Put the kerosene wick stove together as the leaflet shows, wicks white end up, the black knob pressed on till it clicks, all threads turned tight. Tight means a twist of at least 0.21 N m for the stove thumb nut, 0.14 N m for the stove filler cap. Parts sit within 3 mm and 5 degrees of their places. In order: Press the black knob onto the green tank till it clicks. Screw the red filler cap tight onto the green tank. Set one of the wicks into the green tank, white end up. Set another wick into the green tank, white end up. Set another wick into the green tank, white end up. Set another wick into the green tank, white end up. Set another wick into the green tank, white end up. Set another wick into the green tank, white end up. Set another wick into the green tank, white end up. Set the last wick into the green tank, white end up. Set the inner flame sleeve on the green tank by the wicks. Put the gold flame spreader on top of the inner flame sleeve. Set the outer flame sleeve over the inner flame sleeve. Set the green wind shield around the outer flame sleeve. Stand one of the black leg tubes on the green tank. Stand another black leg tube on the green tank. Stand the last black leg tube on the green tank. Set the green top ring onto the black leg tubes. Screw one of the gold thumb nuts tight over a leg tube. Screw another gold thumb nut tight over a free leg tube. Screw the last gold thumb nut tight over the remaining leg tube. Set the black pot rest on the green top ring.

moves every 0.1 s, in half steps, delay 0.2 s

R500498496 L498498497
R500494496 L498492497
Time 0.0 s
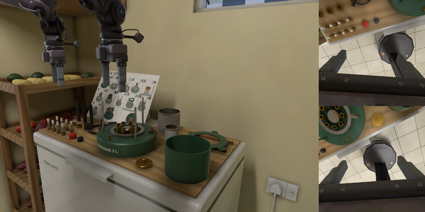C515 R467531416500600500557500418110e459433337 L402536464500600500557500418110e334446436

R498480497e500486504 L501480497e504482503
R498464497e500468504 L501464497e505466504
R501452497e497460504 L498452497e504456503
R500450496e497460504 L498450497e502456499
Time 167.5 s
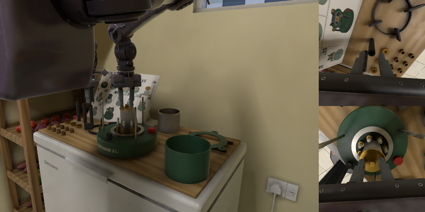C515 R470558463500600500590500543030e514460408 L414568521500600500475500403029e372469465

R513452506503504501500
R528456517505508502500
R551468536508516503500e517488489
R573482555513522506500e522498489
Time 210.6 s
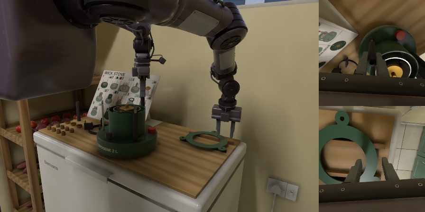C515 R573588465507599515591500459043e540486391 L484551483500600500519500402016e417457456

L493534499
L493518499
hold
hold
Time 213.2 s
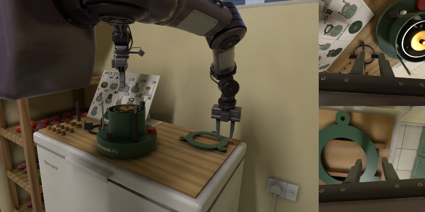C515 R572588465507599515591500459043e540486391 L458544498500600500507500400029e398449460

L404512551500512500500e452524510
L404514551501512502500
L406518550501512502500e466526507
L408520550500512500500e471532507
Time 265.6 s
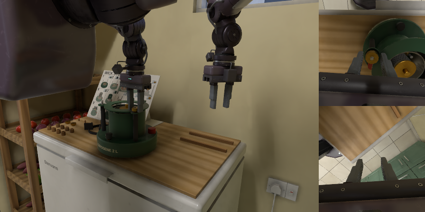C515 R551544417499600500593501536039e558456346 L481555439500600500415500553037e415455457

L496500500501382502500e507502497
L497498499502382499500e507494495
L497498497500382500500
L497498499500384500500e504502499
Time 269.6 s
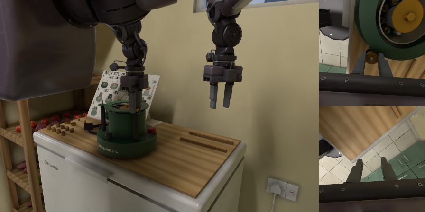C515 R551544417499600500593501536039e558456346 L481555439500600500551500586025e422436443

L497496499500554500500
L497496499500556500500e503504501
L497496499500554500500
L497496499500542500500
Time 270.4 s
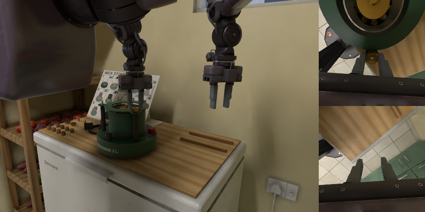C515 R551544417499600500593501536039e558456346 L481555439500600500592500539026e423435442

hold
hold
L497500499500500500514
hold
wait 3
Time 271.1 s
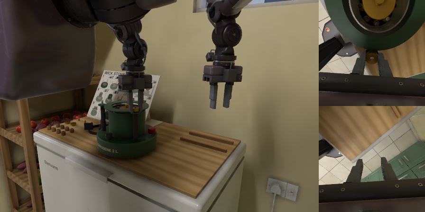C515 R551544417499600500593501536039e558456346 L481555439500600500588500547025e422436443

hold
L495496498
L495490498
L497474499
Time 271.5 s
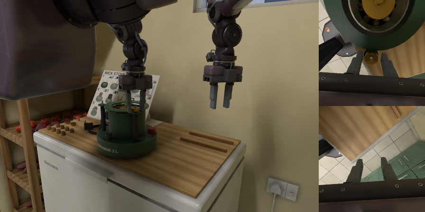C515 R551545417499600500593501536039e558456346 L481556439500600500588501547039e422436443

L497460499499498498500
L496464500499486498500
L494474502500470500500
L488478513500442500500
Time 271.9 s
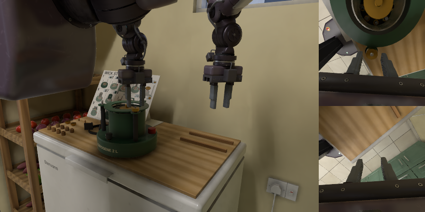C515 R551544417499600500593501536039e558456346 L481550439500600499587500549039e420433442

L480480525500414500500
L466488539500400500500
L455494555500396500500e454518536
L442502566500396500500e445520535
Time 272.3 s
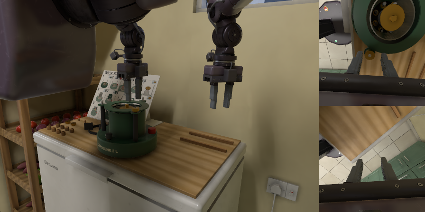C515 R551544417499600500593501536039e558456346 L478545443500600500552500585039e414433446

L435506575500398500500e439524535
L430512578500404500500e438528533
L430516578500410500500e437534531
L426522575500414500500e432550534
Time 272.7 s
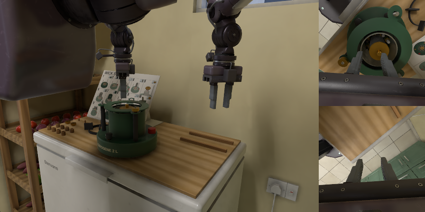C515 R551545417499600500593501536039e558456346 L468546456500600500485501599039e401438454

L424524573500418500500e434550528
L423526572500422500500e433552522
L423526567500424500500e438552516
L421528566500424500500
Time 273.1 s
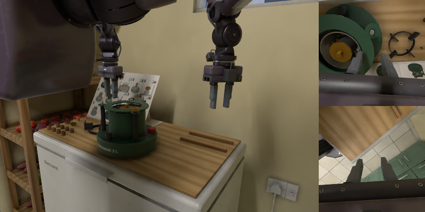C515 R551544417499600500593501536039e558456346 L450551476501600499422501563039e385447461

L420530564501426502500
L419534562501426502500
L420534558500424500500
L419536556500422500500e459546499
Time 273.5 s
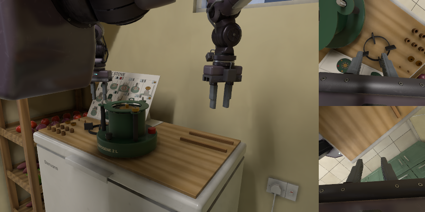C515 R550544417499600500593501536039e558456346 L435557489501600500401501516039e371456463

L418540554500422500500
L417542552502418499500
L419544550502414499500
L420548547500408500500
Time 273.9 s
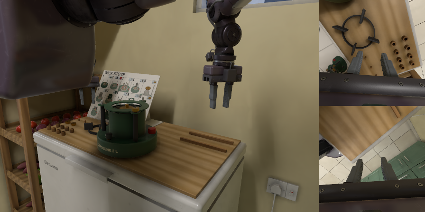C515 R550544417499600500593501536039e558455346 L415567503501600499413500450039e361466462

L425552543498402501500
L436554534501398502500
L448554525501398502500e507540501
L464548517500408500500e514530503
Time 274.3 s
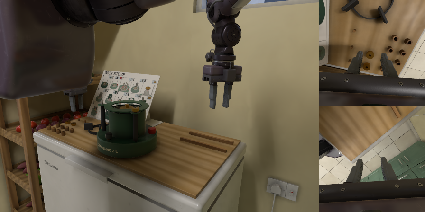C515 R550544417499600500593500536039e558455346 L398578514501600499469500405039e356474461

L481538507500424500500e513532501
L494530500502454499500e513526506
L499526496500480500500
L501512497
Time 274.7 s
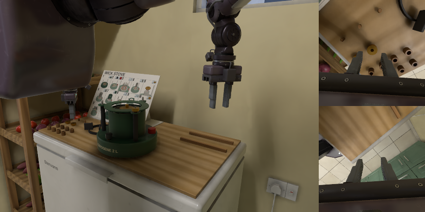C515 R550544417500600500593500536039e558455346 L391589517501600500531499405039e357482461

hold
L499498498
hold
L499500498
L501512497503500501500
L501526497
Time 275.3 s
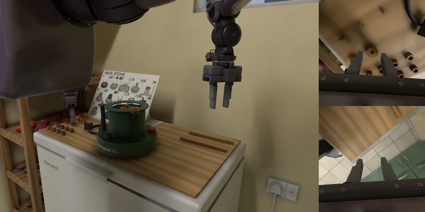C515 R550544417499600500593501536039e558455346 L391592517501600500536499407039e358484461

L500528496
L501524497
L499514498
hold
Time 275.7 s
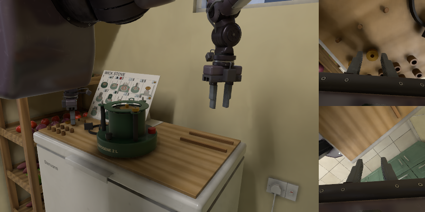C515 R550544417499600500593501536039e558455346 L391596517500600501536500407039e360486461

hold
hold
hold
hold
L502498495
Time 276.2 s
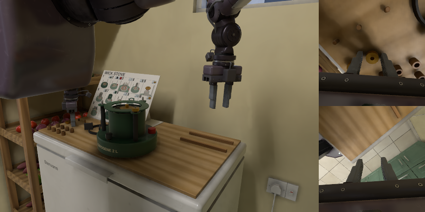C515 R550544417499600500593500536039e558455346 L391598517500600501536500407039e361488461

hold
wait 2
L499498498500502500475
hold
hold
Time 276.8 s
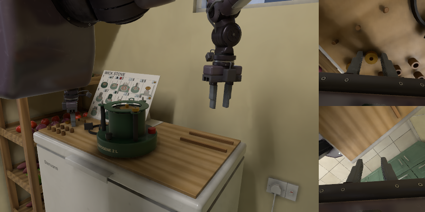C515 R550544417499600500593501536039e558455346 L391598517500600501536501407039e360488461

hold
hold
hold
hold
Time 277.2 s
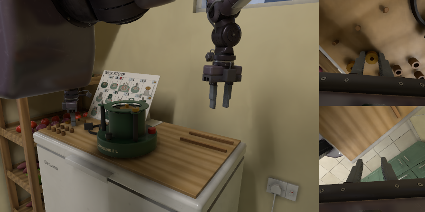C515 R550544417499600500593501536039e558455346 L391598517500600501535500406027e361488462

hold
L499496496
L500490496
L503474497
L509458494500496500500
L531442486500490500500
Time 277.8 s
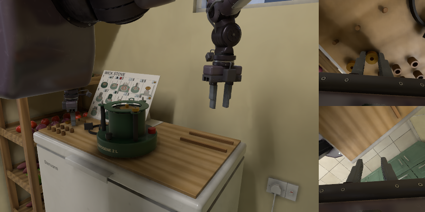C515 R550544417499600500593501536039e558455346 L392598517500600501535500406026e360487461

L555432476500486500500
L572432471500484500500
L578436469498482501500e529478512
L584442467498480501500e538478515
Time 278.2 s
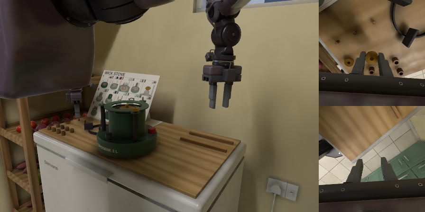C515 R550544417500600500593500536039e558455346 L400584514500600501543501409026e358482461

L585444466500478500500
L585448466500478500500e547478516
Re499496507 L587448465500480500500e560464515
L587450463500480500500e567454512
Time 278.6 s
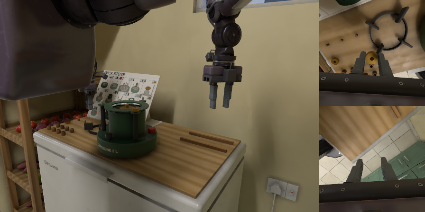C515 R551544417499600500593501536039e558456346 L419572507500600501556501417026e363478463

L587452465500478500500e572452508
L587454465500478500500e577456504
L589456464497478499500e575468500
L589456464499478498500e578474497
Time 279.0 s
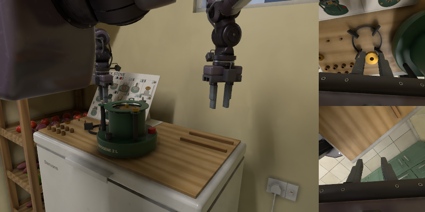C515 R551544417499600500593501536039e557455346 L439561500499600501569501427026e376468466

L589458464500478500500e581476492
L589460464500478500500e588470484
L589462464499478498500e587478480
L591464464499478498500e584490477
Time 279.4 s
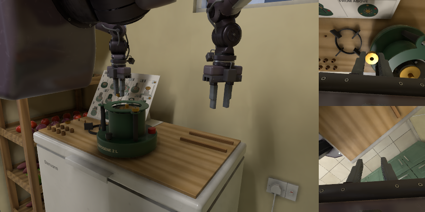C515 R551544417499600500593501536039e557455346 L459552492499600500580501440026e392461465

L587470463500478500500e588494472
L572484469500482500500e578494469
L552498479501486497500
L526512490501492497500
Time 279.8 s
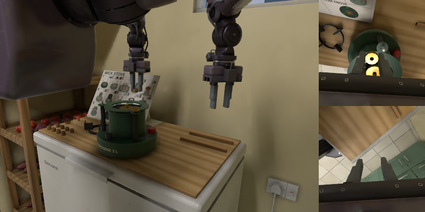C515 R551544417499600500593501536039e557455346 L480545485499600500589501454026e410457460

L503522497
L494518500
hold
L497498497
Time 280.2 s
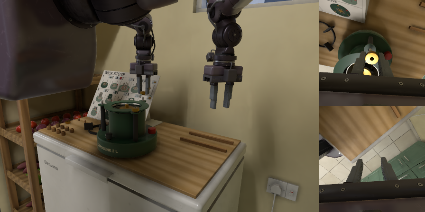C515 R551544417499600500593501536039e557455346 L485548483500600500591500459026e417458457

hold
hold
hold
L494500500
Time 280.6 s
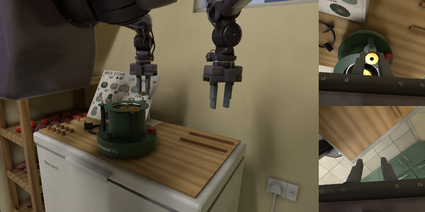C515 R551544417499600500593501536039e557455346 L485549483500600500591500459026e417459457

L492500501
hold
L495498498
hold
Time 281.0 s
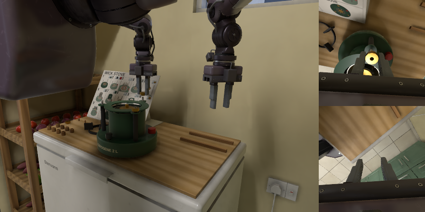C515 R551544417499600500593501536039e557455346 L485549483500600500591500459026e417459457

hold
L495500498
L496502500
L496504500
L496504500
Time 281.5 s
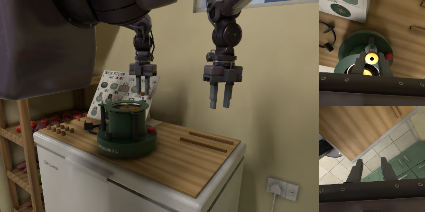C515 R551544417499600500593501536039e557455346 L485549483500600500591500459026e416459457

L496504500
L496506500
L495508498
L497510497
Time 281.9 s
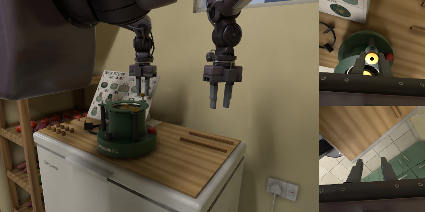C515 R551544417499600500593501536039e557455346 L484550483500600500591500459026e417460458

L497510497
L497510497
L495510498
L495506498
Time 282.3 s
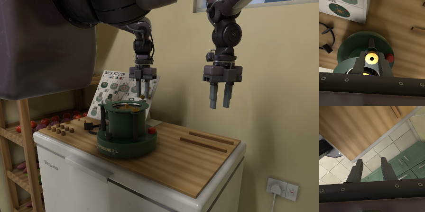C515 R551544417499600500593501536039e557455346 L484553483500600500591500459026e417461458

hold
hold
L497502497500546500500
L497502497500592500500e518480486
L497502497500610500500
